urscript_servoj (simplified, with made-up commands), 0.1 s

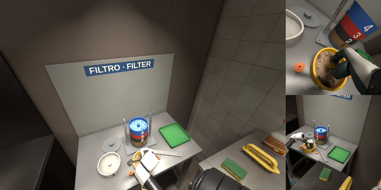R joints -14 6 107 -15 -61 37, 358 -310 37, 0 0 -100, 86 -50 0, 15, tips 15 32 124, 24 63 126, 6 61 124, -10 43 56, -22 42 51. Torso joints 444. Base. Camera 60 -61 790, 66 -54 -52, -63 -78 0
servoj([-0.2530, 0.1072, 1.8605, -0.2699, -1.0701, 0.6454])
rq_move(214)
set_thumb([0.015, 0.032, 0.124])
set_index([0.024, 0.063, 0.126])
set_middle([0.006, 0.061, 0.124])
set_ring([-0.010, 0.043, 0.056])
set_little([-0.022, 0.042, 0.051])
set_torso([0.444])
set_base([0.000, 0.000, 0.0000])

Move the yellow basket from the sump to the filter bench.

servoj([-0.2543, 0.1053, 1.8609, -0.2718, -1.0687, 0.6454])
rq_move(254)
set_thumb([0.015, 0.039, 0.122])
set_index([0.023, 0.058, 0.125])
set_middle([0.006, 0.058, 0.123])
set_ring([-0.011, 0.042, 0.056])
set_little([-0.021, 0.041, 0.051])
set_base([0.000, 0.000, -0.0003])
